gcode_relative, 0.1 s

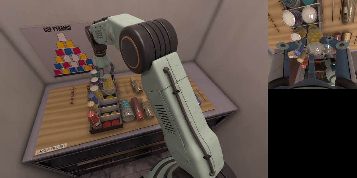R 594 107 252, 3 2 -100, -79 -61 -4, 52, tips 0 -30 145, 32 15 146, -33 15 146. Base. Camera 40 176 737, 60 -28 -75, -43 -90 0

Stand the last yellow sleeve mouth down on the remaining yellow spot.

G91 G1 X0.4 Y0.3 Z-5.9 A0.0 B0.0 C0.0 S37.0
